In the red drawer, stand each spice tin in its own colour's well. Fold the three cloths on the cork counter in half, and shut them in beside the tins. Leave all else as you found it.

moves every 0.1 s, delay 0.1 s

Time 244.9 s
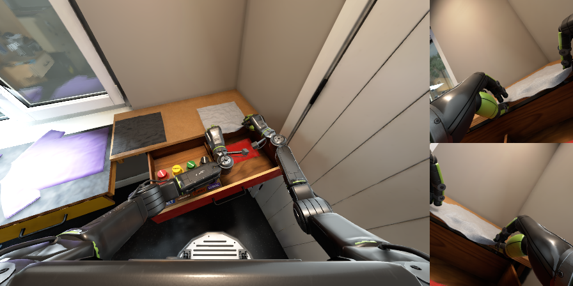C551 R541632395462566565476425562000t514540625i525547625m509552626r490543556l478542551e571616275 L497633378484561577522579443003t515466624i524446626m507450626r490460566l479461559e447612284 E500550

L499500498499500500500t500495500i500506499
L499499499499500499500t500495500i500506499
Lt500494500
Lt500493499i499503499
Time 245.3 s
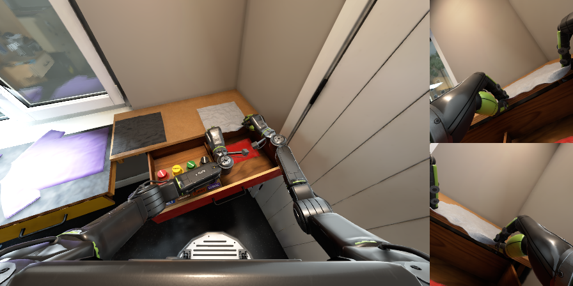C551 R541632395462566565476425562000t514540625i525547625m509552626r490543556l478542551e571616275 L497634378484562577523578441000t515464625i524452625m507451626r490460566l479461559e447612284 E500550

hold
Lt500488496i498505498m499506497r500500499
Lt501480493i497509497m498510495r500500497l501499498
R498498498 L499496499499500500500t502476490i496511495m498512493
R498494498 L499492499r500500497l501499497e497497504
R499489499499500500500i495491496 L499488499498500499500r500500497
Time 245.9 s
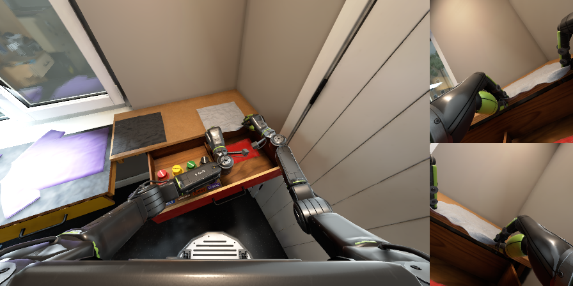C551 R540632395462566565476426562000t514541625i525547625m509552626r490543556l478542551e572616275 L497633377484563576523577441000t515461625i524452625m505453626r490460564l479460557e446612285 E500550

R500484499499500499500 L499486499497500499500r500500497l500500498
R500482499498500499500 L499483499497500499500r500500497l500500498
R499481499498500499500i496490496 L499481500497500499500r500500497l500500498
R499480499e513492504 L499481500497500499500l500499498
